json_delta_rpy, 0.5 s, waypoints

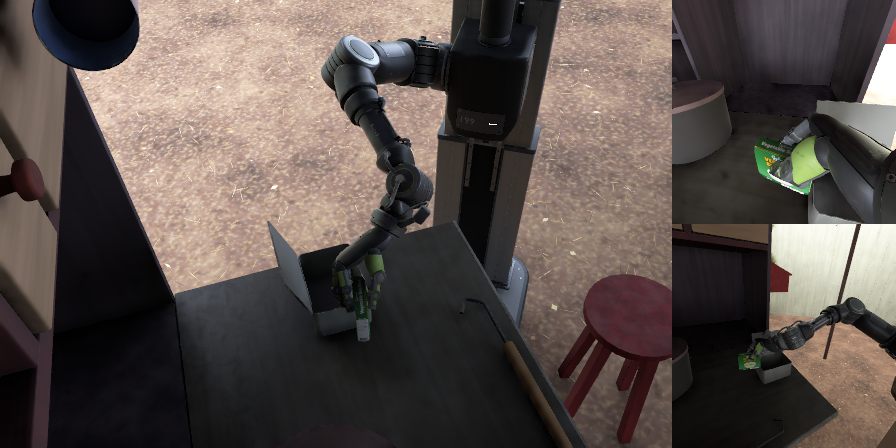R 682 -93 1043, 60 29 -74, 44 -90 0, 19, tips 16 32 113, 24 68 113, 6 67 114, -11 66 111, -28 65 100. Camera 1245 135 1877, -63 -29 -72, -35 94 -7

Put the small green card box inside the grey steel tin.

{"arm": {"position": {"x": -89.4, "y": -81.0, "z": 3.8}, "rotation": {"roll": 0.3, "pitch": 0.2, "yaw": 8.0}, "grip": 0.06, "thumb": {"thumb_x": 2.0, "thumb_y": 14.5, "thumb_z": -4.6}, "index": {"index_x": 0.3, "index_y": -5.9, "index_z": -0.9}, "middle": {"middle_x": -0.1, "middle_y": -2.3, "middle_z": -0.6}, "ring": {"ring_x": 0.0, "ring_y": -3.5, "ring_z": -0.8}, "little": {"little_x": 0.1, "little_y": -0.3, "little_z": 0.0}}}
